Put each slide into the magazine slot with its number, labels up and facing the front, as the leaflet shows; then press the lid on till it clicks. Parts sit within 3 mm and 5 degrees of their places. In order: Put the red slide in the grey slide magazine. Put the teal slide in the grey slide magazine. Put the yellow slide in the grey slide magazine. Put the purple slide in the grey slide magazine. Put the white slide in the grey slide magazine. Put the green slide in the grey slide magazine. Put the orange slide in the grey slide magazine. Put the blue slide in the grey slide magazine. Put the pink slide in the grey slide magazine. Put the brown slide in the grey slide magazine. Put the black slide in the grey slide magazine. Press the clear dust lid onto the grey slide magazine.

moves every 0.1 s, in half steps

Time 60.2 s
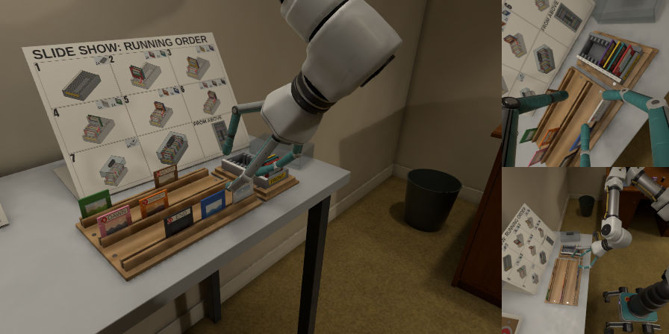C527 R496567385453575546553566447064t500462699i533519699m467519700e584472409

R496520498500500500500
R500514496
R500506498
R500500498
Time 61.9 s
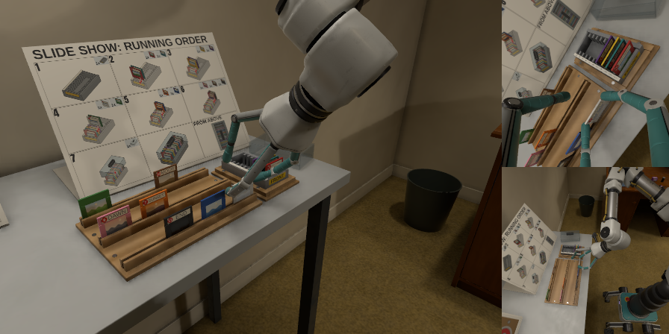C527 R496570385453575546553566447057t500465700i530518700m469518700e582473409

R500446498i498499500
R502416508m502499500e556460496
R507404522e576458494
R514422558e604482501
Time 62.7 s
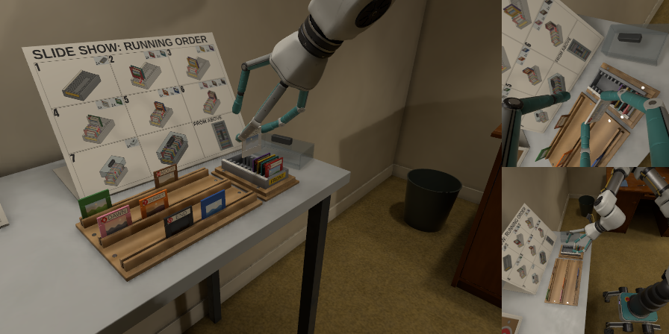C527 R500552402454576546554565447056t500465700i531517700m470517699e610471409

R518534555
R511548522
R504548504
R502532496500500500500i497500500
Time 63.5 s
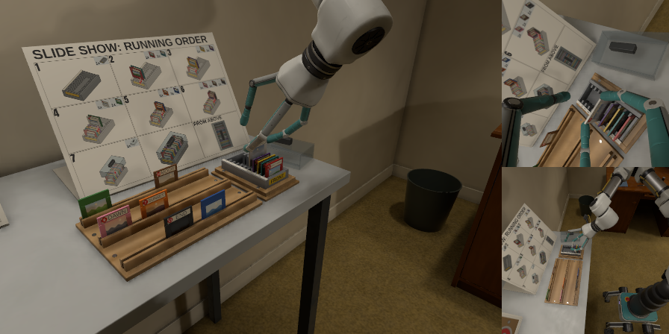C527 R503562411453576546554565447056t500465700i530517700m470517700e614477410

Ri496500499
hold
R500502496
R500506496m504500499
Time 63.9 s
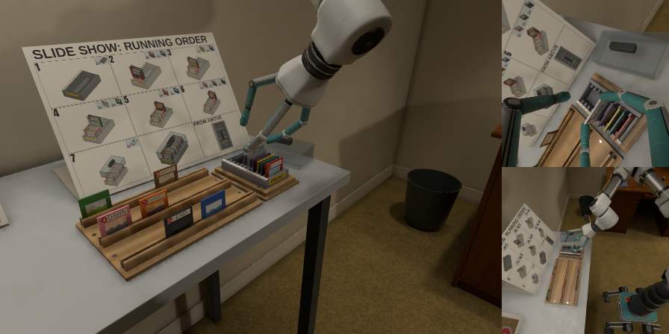C527 R503562411453576546554565447056t500465700i530517699m470517700e614477410

R500512496
R500514496
R500518498e502506502
R500520498e500506502
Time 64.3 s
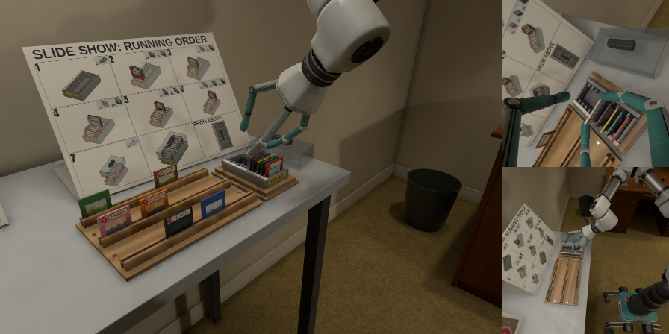C527 R503565411453576546554565447056t500465700i530517699m470517699e613478410

R500524498e496506502
R500522496e496508502
R500516496e498510502
Ri496499500
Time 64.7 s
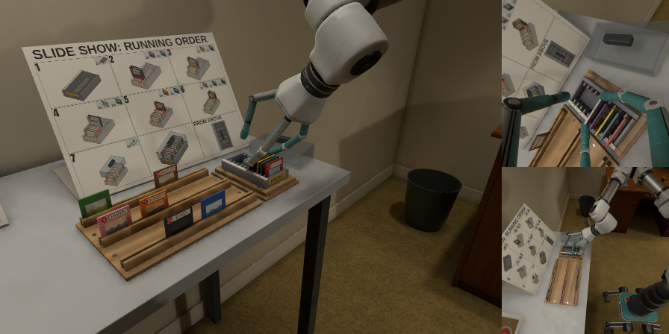C527 R503569411454576546554565447056t500465700i530517699m470517699e611479411

hold
hold
hold
Rt500496500i500501500m500502500
Ri501501500
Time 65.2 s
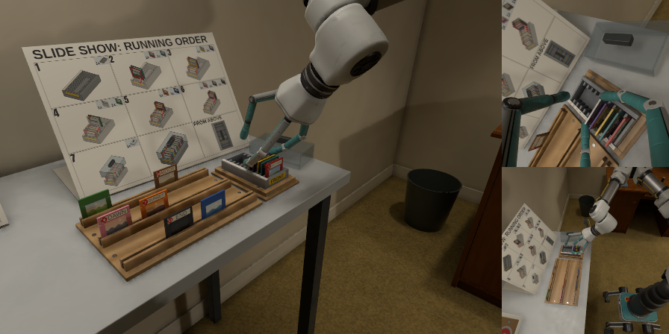C527 R503569411453576546554565447059t500463700i530518700m469518699e611479411

Ri501502499m499502499
Ri501502499
Ri502501500m499501500
Rm498500501
hold
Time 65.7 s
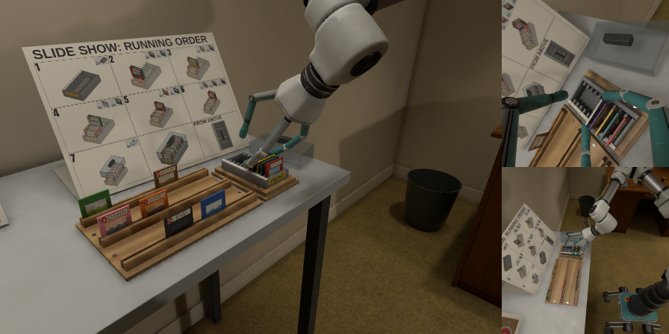C527 R503569411453576546554565447064t500462700i533519700m467519700e611479411

hold
R500472498500498498500
R494448496502494494500
R475438483509474480500
R453448468517450461500
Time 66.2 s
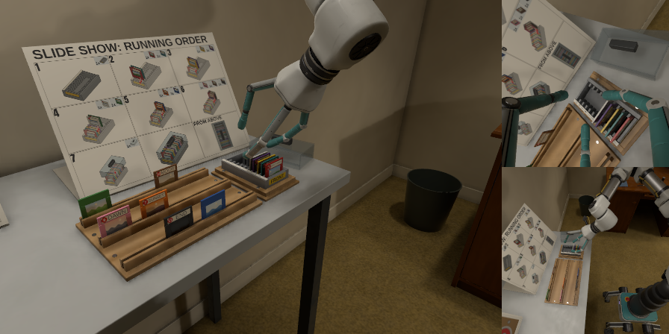C527 R502563411454577545559564451064t500462700i533519700m467519700e611476410

R433466458522430449500e412440487
R425482454522420443500e397442483
R423492453520416445500
R425496454520414447500
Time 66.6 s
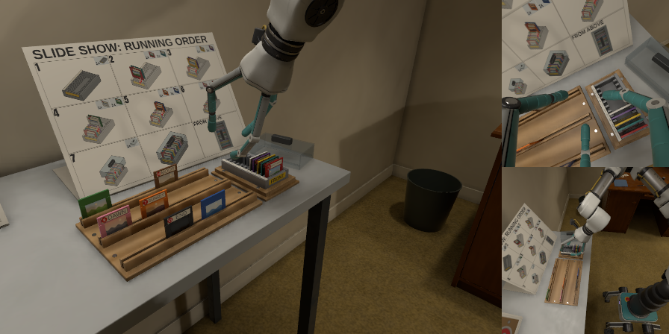C527 R490560403463585537590542492064t500462700i533519700m467519700e594466407

R425496454516410448500
R425496454514408450500
R425498454512406454500
R425498454507404458500e411516481
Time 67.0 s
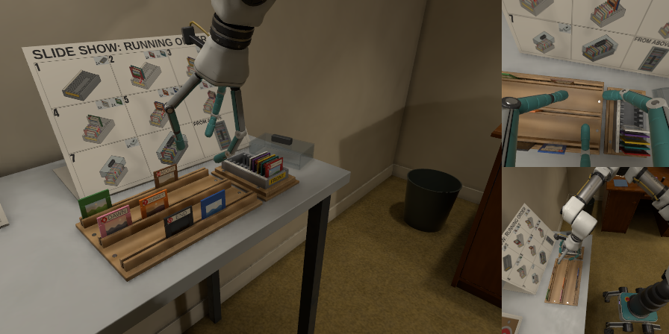C527 R478560395473593527588512545064t500462700i533519700m467519700e576464404

R425498454505402460500e411522479
R423496453503402462500e411528477
R425498454501400466500e409538475
R425498454497400468500e411540471
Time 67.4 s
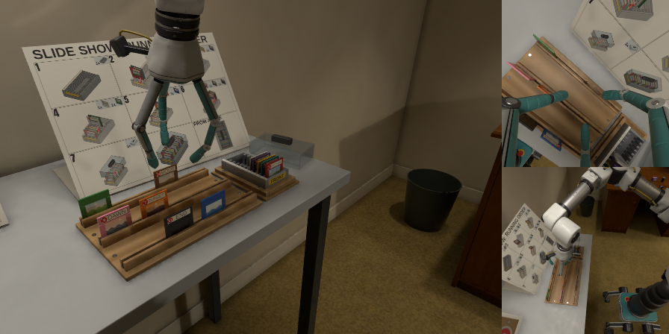C527 R466560387483597517555495583064t500462700i533519700m467519700e559468399

R425500454493398470500
R425498454491398474500
R426500452489398478500
R425500454487398480500
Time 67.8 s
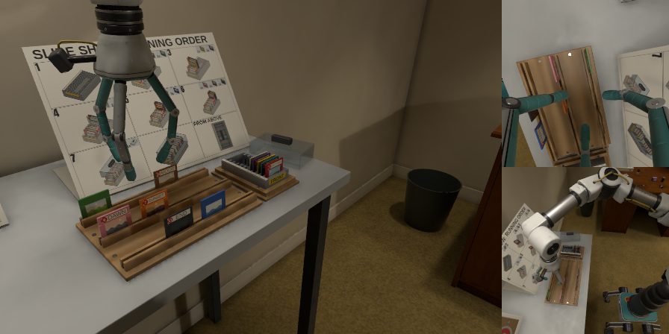C527 R452560378495600504488495599064t500462700i533519700m467519700e542476392

R425502454485398483500
R429506454482402485500
R447520464484426491500
R469532475490454496500
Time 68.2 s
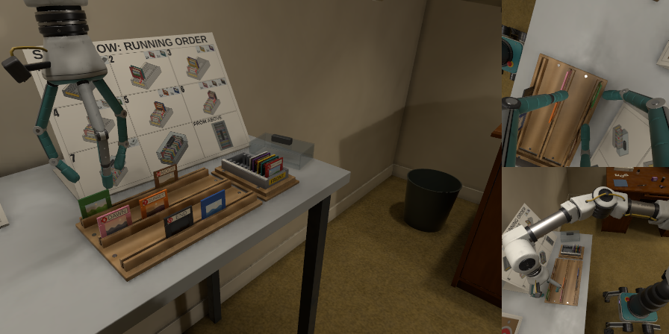C527 R441562370506600494436509577064t500462700i533519700m467519700e526486379

R488528488496478498500
hold
hold
hold
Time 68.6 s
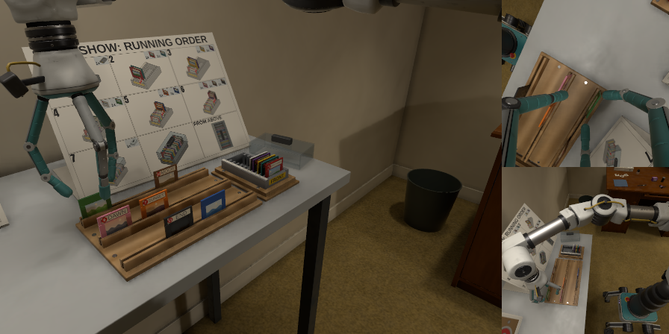C527 R439566369508599492429511570064t500462700i533519700m467519700e523489377

hold
R500498498
R500504498
R504512496
R504520494
R504520494
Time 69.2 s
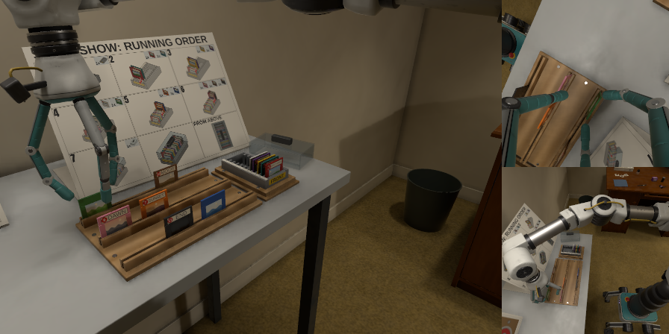C527 R440568368508599492429511570064t500462700i533519700m467519700e524490378

R502520496
R500518498
R500514498
hold
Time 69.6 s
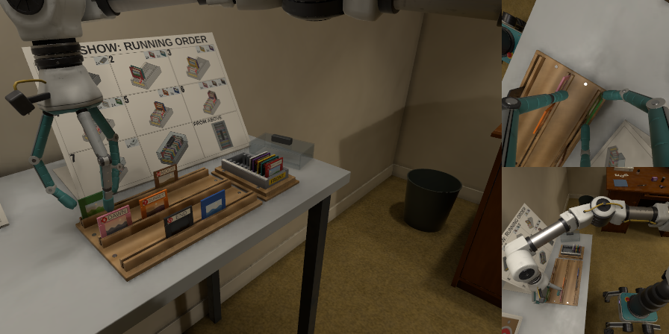C527 R440571368508599492429511570064t500462700i533519700m467519700e523492378

hold
R502498496
Rt500501500i499499500m501499500
Rt500506499i493496499m507496499
Rt500503500i498499500m502499500
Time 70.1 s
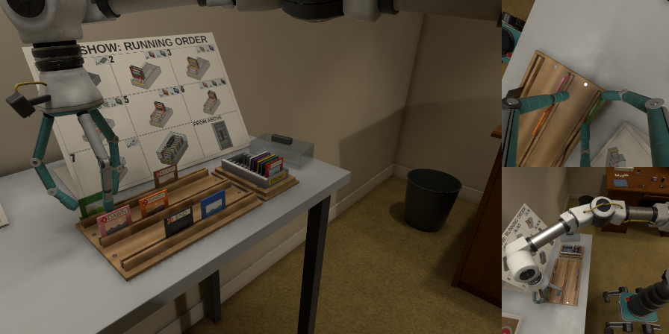C527 R440572368508599492429511570057t500465699i530517699m470517699e524492378

Rt500503499i497498499m503498499
Rt500500501i499500500m501500500
Rt500501500
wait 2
R500474496t500499500m502500500
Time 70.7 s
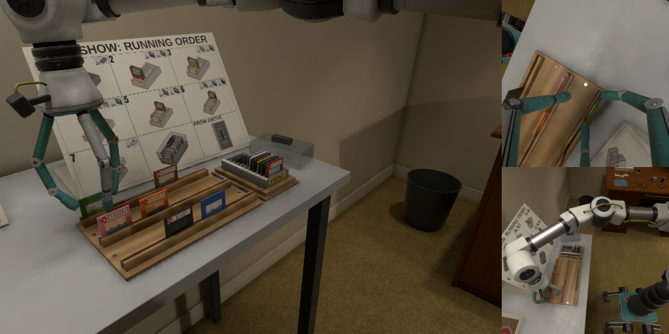C527 R440572368508599492429511570056t500466699i531517699m469517699e524492378

R502448498
R504414498502504502500
R510398504502512500500i498499500m502500500
R529412519506542500500e527442521
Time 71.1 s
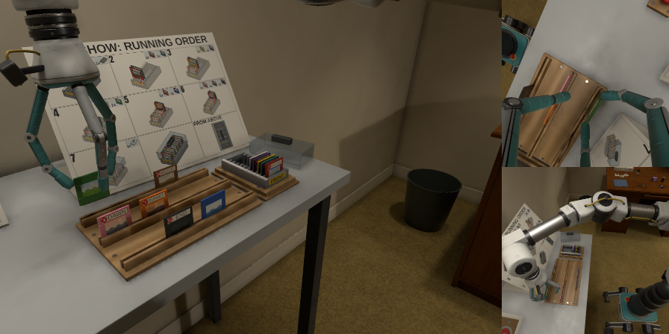C527 R440562369507599493430510571057t500466700i531517699m470517700e525486378

R551442536508574498500
R568472548510598498500i497500500
R574490552510606500500m503499500
R574498552510608500500
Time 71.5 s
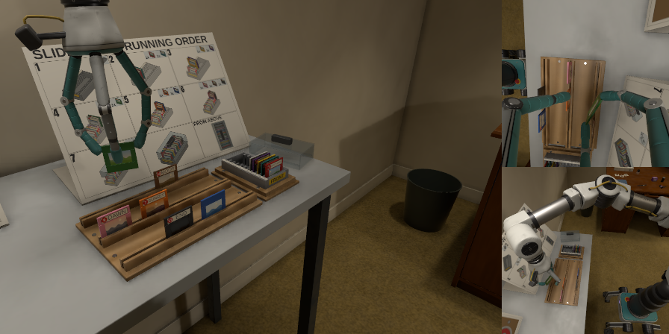C527 R450553377504600496475505597057t500466700i530517700m470518700e536477388

R572500550508608500500
R572498550508610502500e577476547
R572500550506610502500e579472541
R572498550506610504500
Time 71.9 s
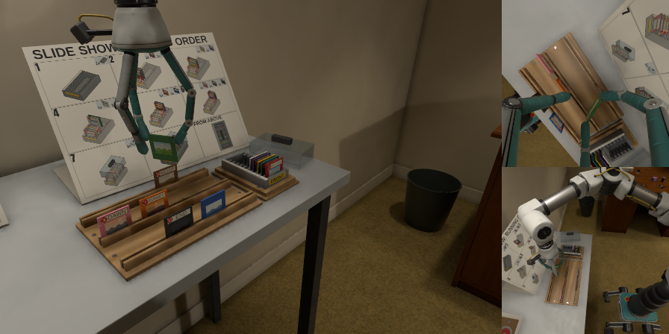C527 R463553386501600499540501592056t500466700i530517700m470517700e551472396

R572498550506610504500
R574500550504610506500i497499500m503500499
R574500552504610506500
R574500552502608508500e581484525
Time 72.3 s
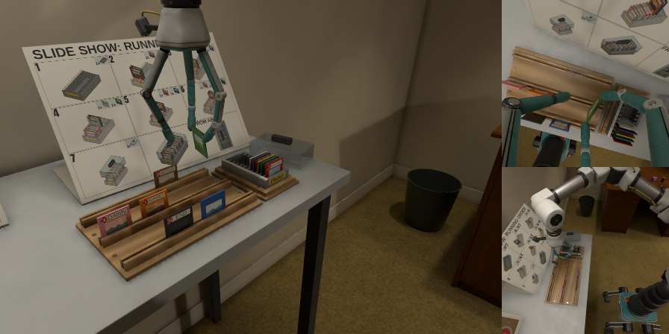C527 R475553396497600502588501547056t500466700i530517700m470517700e566468402

R572498552502608508500i496500499e579482519
R572498550500608510500m503499499e579484517
R572498550500610510500
R572500550498608510500e581512521
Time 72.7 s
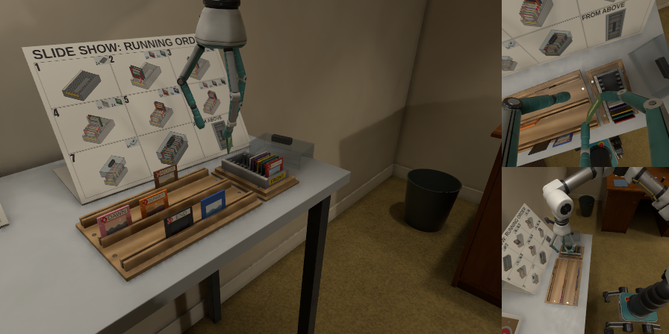C527 R488554406494600505598507483056t500466700i530517700m470517699e580465405

R568504548498604510500e579522521
R559520538498584508500
R541536523500560506500
R524546509500532504500i496499499m504500500e522532513
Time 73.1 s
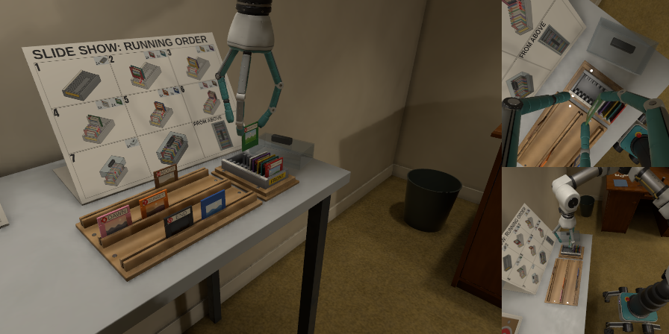C527 R499557414491599508575512435056t500466700i530517700m470517699e592468408

R512548500e514540514
R504534496500504500500e506536512
Ri497499499
hold
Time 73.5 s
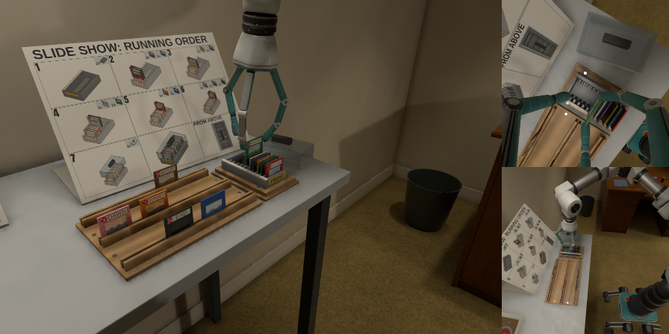C527 R500564414491599508571512430056t500466700i529517699m470517700e594473410

hold
R500502496
R500506496502502500500
R500510496
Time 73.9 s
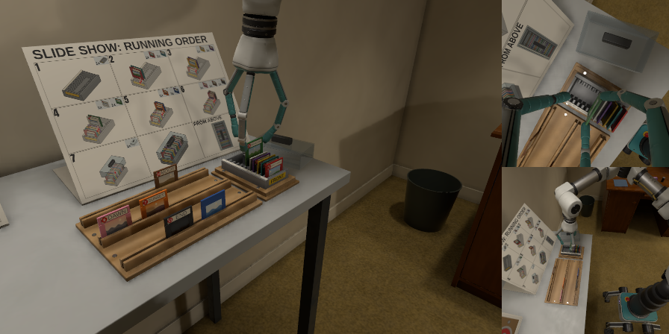C527 R500564414491599509571512430056t500466700i530517699m470518700e593473410

R500514496m505499500
R500518496i496500500
R500522498
R500524498i496500500
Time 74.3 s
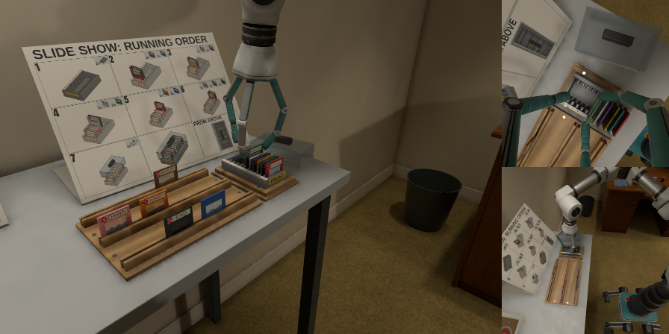C527 R500568414492599509570512430056t500466700i530517700m470517700e593474410

R500522498m504499499
R500514498
hold
hold
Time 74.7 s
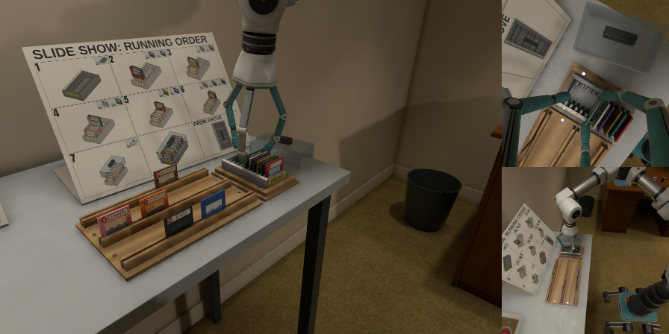C527 R500571414491599509570513430056t500466700i530517700m471517700e592476411

Rm504499499
hold
Rt500497500i498501500m501501499
Rt500496500i499502500m499502499
Ri500502500m499502499
Rm499502499
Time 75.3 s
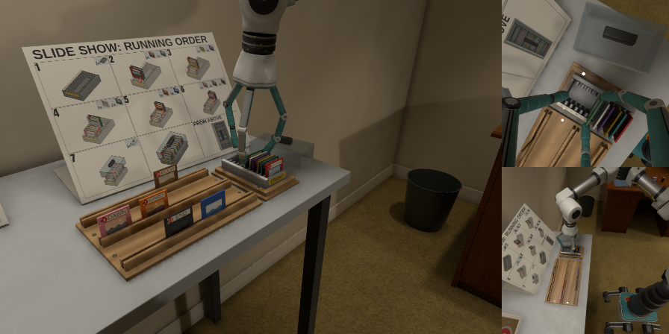C527 R500571414491599509570512430060t500462699i530519700m469519699e592476411

Ri501501499m499501500
Ri501500500m498500501
Ri502500500
hold
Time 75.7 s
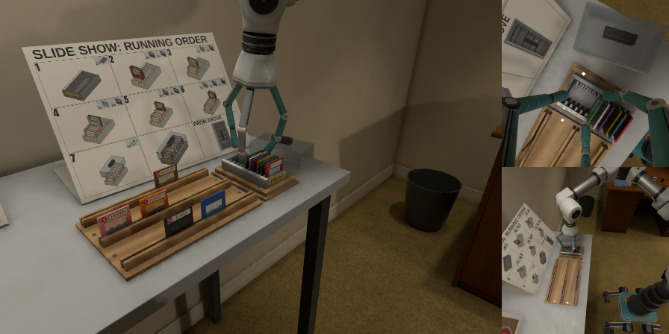C527 R500571414491599509570512430063t500462699i532520699m467519699e592476411

hold
hold
R500472496
R496448490502500502500
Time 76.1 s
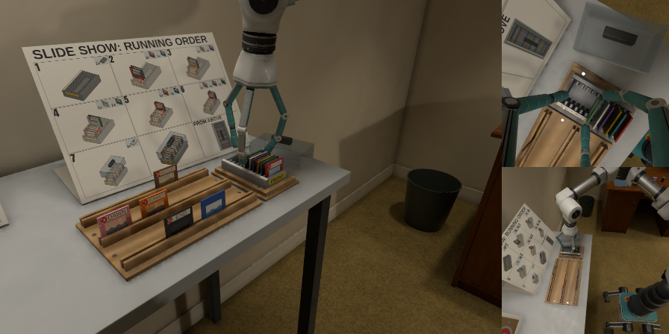C527 R500570414492599509570512430063t500462699i532519700m467519700e592476411

R477438463508500510500
R458448433517500517500e488462488
R439468404523500523500e467456483
R430484390527500527500e445456478
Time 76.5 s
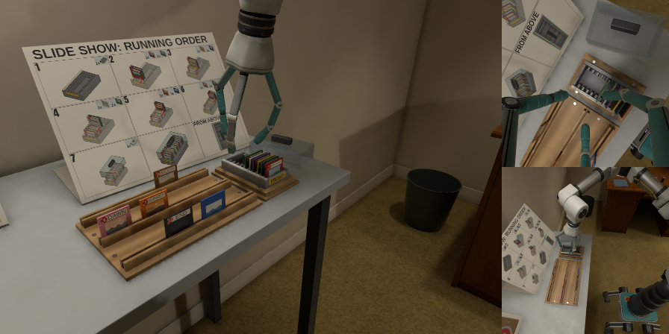C527 R493561406483597517569524431063t500462699i533519700m467519700e590469408

R428494382529500531500e427456472
R426498382529498531500e409456463
R426498382529498531500
R426500384529500531500
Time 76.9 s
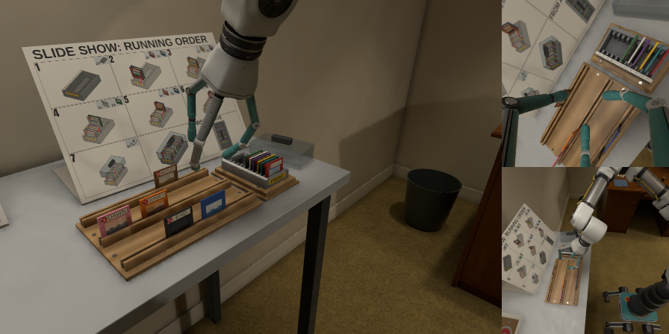C527 R479560387466588534562548438063t500462699i533519700m467519700e574461402

R428500386529500531500
R431504394527500529500e368486426
R444516424519500523500
R459526459512500514500
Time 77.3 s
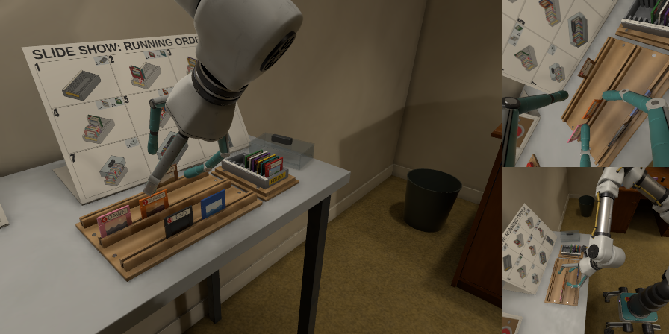C527 R466561370453574547553567448063t500462699i533519700m467519700e551458390

R478524487506500506500
hold
hold
hold
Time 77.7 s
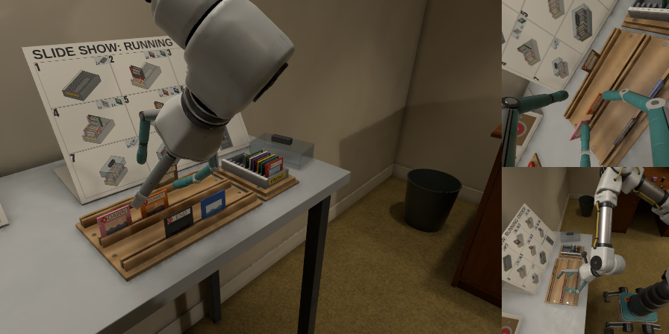C527 R463564369451572549551569449063t500462699i533519700m467519700e547460388

hold
R490506510
R479512519
R477518521
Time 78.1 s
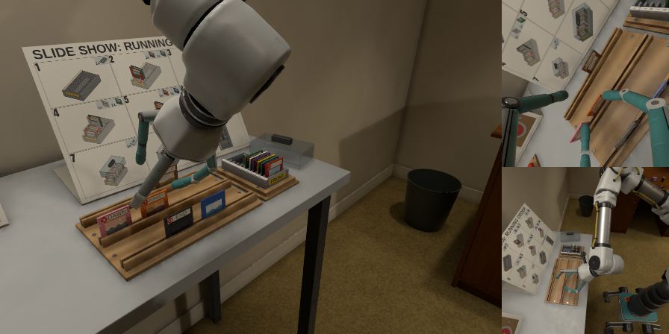C527 R462565370451572549551569449063t500462699i533519700m467519700e547461388

R483518515
R492518506
R498520500e492510500
R500514498e494504498
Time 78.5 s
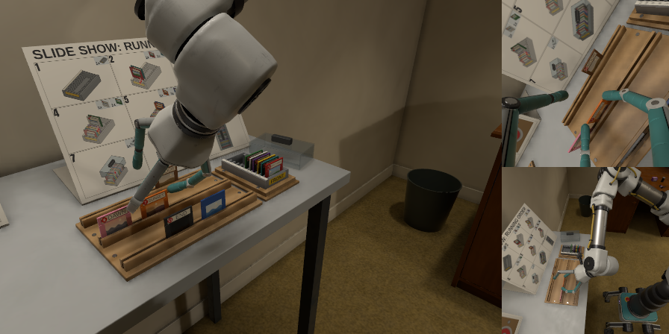C527 R460569373451572549551569449063t500462699i533519700m467519700e545464389

Re498504500
hold
R500498498t500503500i498498500m502499500
Ri496497499m504498499
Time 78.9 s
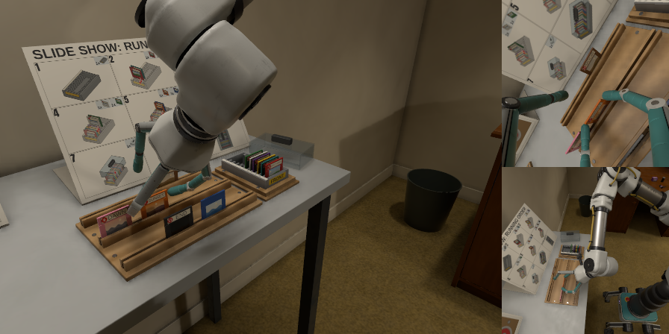C527 R460570373451572549551569449063t500462700i532519700m467519700e545464389

Rt500508498i491494498m510494498
Rt500501500i499499500m501499500
Rt500504499i495498499m505497499
Rt500498501i500502501m500502501
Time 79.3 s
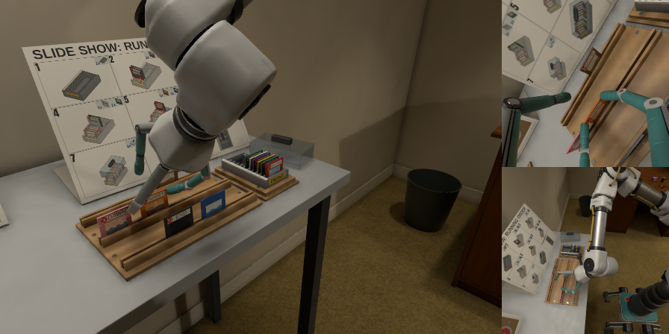C527 R459570373451572549551569449055t500467699i530516699m470516699e545464389

hold
Rm501502501
hold
Ri498500500m502500500
R500494498
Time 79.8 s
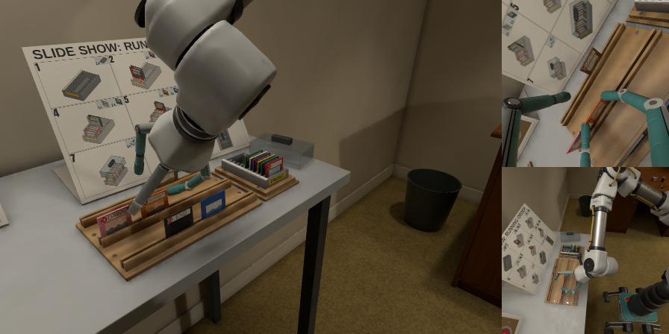C527 R459570373451572549551569449057t500466699i531518700m469518700e545464389

R500474498
R502450498m502499499
R506420502e540456503
R514406510e558448510
